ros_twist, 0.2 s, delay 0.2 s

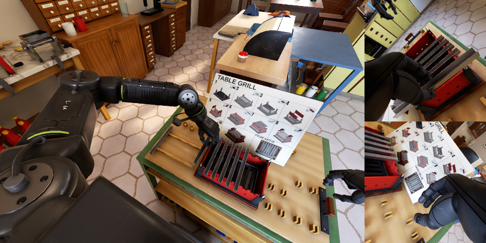R 434 -260 214, 9 6 -99, 81 58 11, 18, tips 13 24 104, 20 55 106, 6 55 106, -8 34 55, -18 33 49. L 437 111 164, 0 0 -100, 0 100 0, 10, tips 12 -28 105, 20 -51 105, 6 -51 105, -9 -35 47, -18 -35 43. Base. Head 29 49. Camera 121 38 640, 57 33 -75, 49 -87 0

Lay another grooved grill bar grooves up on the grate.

right_twist: {linear: {x: 0.000, y: -0.002, z: 0.000}, angular: {x: 0.00, y: 0.00, z: 0.00}}
right_gripper: {position: 0.018}
right_thumb: {thumb_x: 0.000, thumb_y: 0.000, thumb_z: 0.000}
right_index: {index_x: 0.000, index_y: 0.000, index_z: 0.000}
right_middle: {middle_x: 0.000, middle_y: 0.000, middle_z: 0.000}
right_ring: {ring_x: 0.000, ring_y: 0.000, ring_z: 0.000}
right_little: {little_x: 0.000, little_y: 0.000, little_z: 0.000}
left_twist: {linear: {x: 0.001, y: -0.237, z: -0.001}, angular: {x: 0.00, y: 0.00, z: 0.00}}
left_gripper: {position: 0.000}
left_thumb: {thumb_x: 0.000, thumb_y: 0.000, thumb_z: 0.000}
left_index: {index_x: 0.000, index_y: 0.000, index_z: 0.000}
left_middle: {middle_x: 0.000, middle_y: 0.000, middle_z: 0.000}
left_ring: {ring_x: 0.000, ring_y: 0.000, ring_z: 0.000}
left_little: {little_x: 0.000, little_y: 0.000, little_z: 0.000}
cmd_vel: {linear: {x: 0.000, y: 0.000}, angular: {z: 0.00}}
head: {pan: 0.00, tilt: 0.00}
